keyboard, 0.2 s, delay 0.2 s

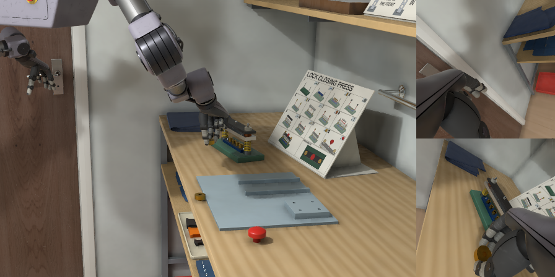R 10 490 1743, 0 100 -1, 42 1 91, 22, tips 15 28 124, 22 66 125, 5 65 125, -12 42 56, -28 39 51. L -619 415 2138, 0 100 0, -48 0 -88, 96, tips 15 12 123, 26 -105 124, 5 -106 125, -16 -106 122, -40 -102 103. Base. Camera 589, 0 27 96, 100 -1 0

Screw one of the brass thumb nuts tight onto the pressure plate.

R> d5 r8 w24 q8 x15
